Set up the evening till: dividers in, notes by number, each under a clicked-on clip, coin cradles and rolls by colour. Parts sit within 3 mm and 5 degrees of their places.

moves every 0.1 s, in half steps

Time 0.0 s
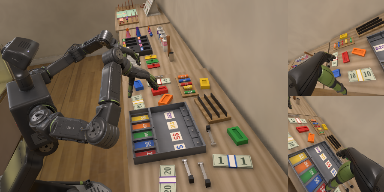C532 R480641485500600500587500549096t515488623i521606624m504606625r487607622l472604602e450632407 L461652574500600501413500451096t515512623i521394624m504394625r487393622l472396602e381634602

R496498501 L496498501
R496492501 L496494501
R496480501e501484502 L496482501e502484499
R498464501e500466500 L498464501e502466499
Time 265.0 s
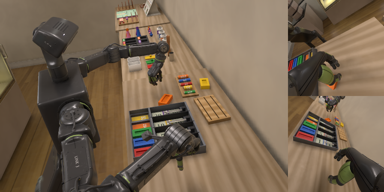C532 R514667406500600501534499594059t515510624i524584625m507584626r490540566l479539559e454622333 L500688587525596510590473535021t515471624i524435625m506436625r490460566l479461560e439632578

B519543457
L499502504 B522551450
B524556445
B526558441
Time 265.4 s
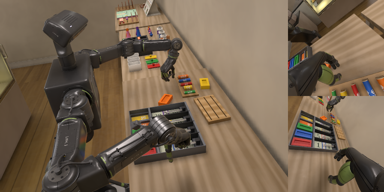C532 R508666415500600500548500588059t515510624i524584625m507584626r490540566l479539559e437622350 L522689596526596506594474521021t515471624i524435625m506436625r490460566l479461560e458632595

B527559440
B527560439
B525557442
B524553446
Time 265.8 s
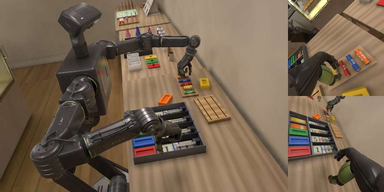C532 R502667424500600500561500579059t515510624i524584625m507584626r490540566l479539559e420622374 L545689600526596501596474506021t515471624i524435625m506436625r490460566l479461560e486632610

B521548452
B518541459
B514533467
B509523477
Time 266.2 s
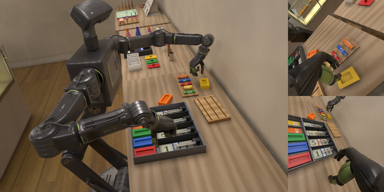C532 R499666433500600500572500570059t515510624i524584625m507584626r490540566l479539559e411622392 L566689601526597498596474493021t515471624i524435625m506436625r490460566l479461560e507632619

B505512487
hold
hold
hold
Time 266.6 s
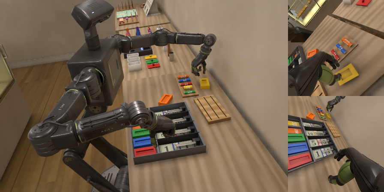C532 R498667432500600500573500569059t515510624i524584625m507584626r490540566l479539559e409622395 L567688600526596498596474491021t515471624i524435625m506436625r490460566l479461560e510632620

hold
hold
hold
hold
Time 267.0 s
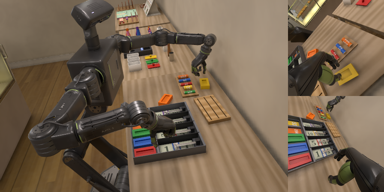C532 R499667432500600500573500569059t515510624i524584625m507584626r490540566l479539559e410622395 L568689600526596497596474491021t515471624i524435625m506436625r490460566l479461560e510632620

hold
hold
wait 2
L498498501
hold
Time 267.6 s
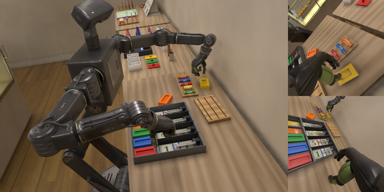C532 R499667432500600500573500569059t515510624i524584625m507584626r490540566l479539559e410622395 L568689600526596498596474491021t515471624i524435625m506436625r490460566l479461560e510632620

hold
L496510501
L496524501
L499540503
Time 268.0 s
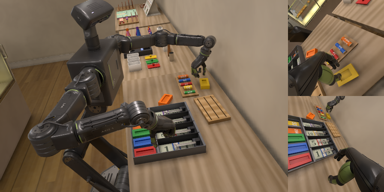C532 R499667432500600500573500569059t515510624i524584625m507584626r490540566l479539559e410622395 L567692600526596497596474491021t515471624i524435625m506436625r490460566l479461560e510633620

L501550502
L499550503
L498542501
L496534501
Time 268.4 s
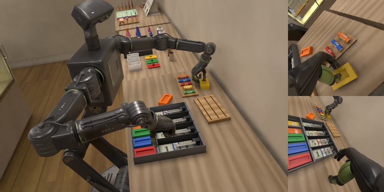C532 R499667432500600500573500569059t515510624i524584625m507584626r490540566l479539559e410622395 L568703600526597497596474491021t515471624i524435625m506436625r490460566l479461560e510638618

L496522501
L498510501
L498502501
hold
Lt500495500i500504500m500505500
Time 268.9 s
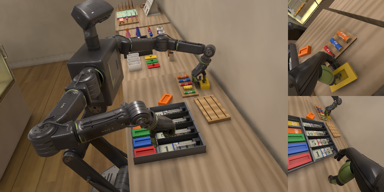C532 R499667432500600500573500569059t515510624i524584625m507584626r490540566l479539559e410622395 L567705600526596497596474491021t515471624i524435625m506436625r490460566l479461560e510640617

hold
Lt500494500i500504500m500505500
Lt500493500i500504501m500505500
Li500504500m500501499
